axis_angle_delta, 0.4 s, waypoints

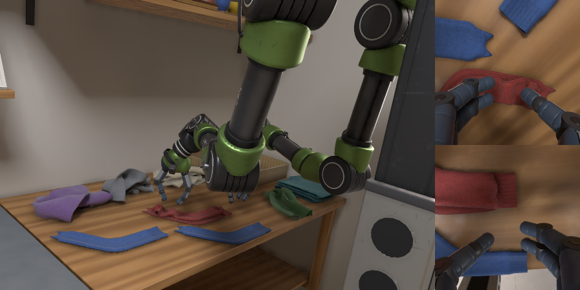R 449 -232 79, 0 0 -100, 0 -100 0, 32, tips 0 -25 146, 12 24 147, -12 23 147. L 550 -40 79, 0 0 -100, 83 56 0, 31, tips 0 25 146, 12 -24 147, -12 -24 147. Base. Camera -266 745 533, 63 -74 -23, -74 -66 13

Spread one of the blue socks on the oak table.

right position: -9.5 -0.1 -0.6; rotation: -0.23 0.96 0.16 0.3; gripper: 3.2; thumb: 0.0 0.0 0.0; index: 0.0 0.0 0.0; middle: 0.0 0.0 0.0
left position: -9.4 0.1 -0.6; rotation: 0.10 0.99 0.00 0.2; gripper: 3.2; thumb: 0.0 0.0 0.0; middle: 0.0 0.0 0.0
base: 0.0 0.0 0.0
